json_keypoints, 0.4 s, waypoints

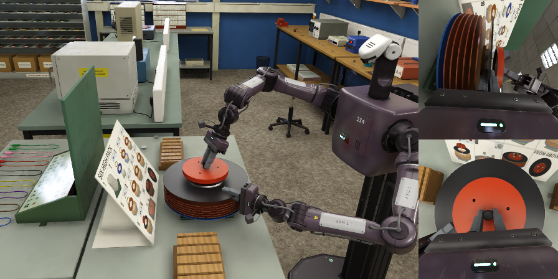R 665 -151 1006, 43 4 -90, 9 -100 0, 21. L 623 -35 948, 62 -78 0, 0 0 100, 3. Base. Camera 1022 968 1680, -28 -85 -44, -95 30 2
{"right": {"points": [614.2, -155.8, 1115.0, 663.3, -130.8, 1006.4, 667.2, -172.1, 1006.6]}, "left": {"points": [548.4, 58.6, 948.5, 623.3, -35.3, 959.2, 623.1, -35.2, 936.6]}, "base": [0.0, 0.0, 0.000]}

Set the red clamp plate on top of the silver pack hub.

{"right": {"points": [613.8, -155.2, 1102.1, 664.1, -140.5, 993.7, 666.1, -160.6, 993.8]}, "left": {"points": [547.4, 57.7, 946.0, 622.0, -36.2, 957.5, 622.0, -36.4, 937.5]}}
